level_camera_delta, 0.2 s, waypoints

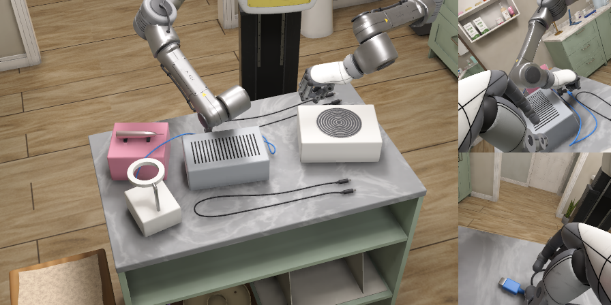R -103 1294 1465, -33 94 1, -4 -3 100, 12, tips 16 31 122, 18 70 124, 7 47 80, -11 43 71. L 190 1102 1358, -25 96 12, 97 25 5, 7, tips 16 -34 134, 17 -67 135, 7 -47 80, -11 -43 72. Base. Camera 1338, -2 69 72, 100 3 0

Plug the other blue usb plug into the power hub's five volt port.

R485523496500500500499t501500500m500500500r500500501 L500500500500500500499t500500500i500500500m500500500r500500499 B500501500
